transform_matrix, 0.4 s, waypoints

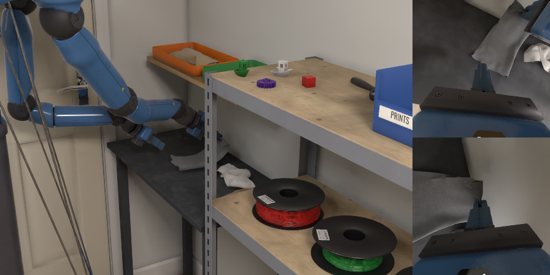R 711 42 102, 78 1 -62, 62 0 78, 4. L 513 128 74, 74 1 -67, 13 -98 13, 0. Base. Camera -366 -1725 899, 47 81 -36, 86 -50 0
right matrix: -0.006 0.620 0.784 0.711 1.000 0.002 0.006 0.042 0.002 0.784 -0.620 0.102; gripper: 0.004
left matrix: 0.658 0.126 0.743 0.513 0.181 -0.983 0.007 0.128 0.731 0.130 -0.670 0.074; gripper: 0.000
base: 0.000 0.000 0.000

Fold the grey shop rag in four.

right matrix: -0.005 0.620 0.785 0.711 1.000 0.001 0.006 0.042 0.003 0.785 -0.620 0.102; gripper: 0.002
left matrix: 0.648 0.070 0.759 0.525 0.128 -0.992 -0.018 0.126 0.751 0.108 -0.651 0.069; gripper: 0.040
